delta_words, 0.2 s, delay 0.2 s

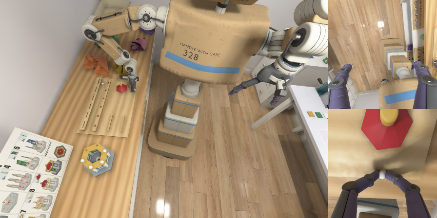R -140 946 705, 0 100 -1, 6 1 100, 10, tips 0 -14 146, 0 13 146. L 361 439 318, 0 100 0, -97 0 23, 126, tips 0 75 146, 0 -74 147. Base. Camera 972, 7 86 50, 100 -8 0

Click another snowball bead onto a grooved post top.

R left 6 up 28 near 14 close 10t500513494i500483492 L right 0 B500500500
